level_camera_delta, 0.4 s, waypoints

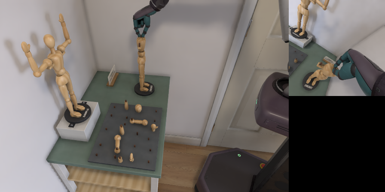R -21 403 883, -5 100 0, -98 -5 19, 0, tips 15 38 124, 17 55 125, 7 45 62, -10 43 56, -22 41 51. Camera 745, -1 67 74, 100 1 0

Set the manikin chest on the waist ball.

R500506500500500500501t501509497i501491497m500500500r500500500l500500500
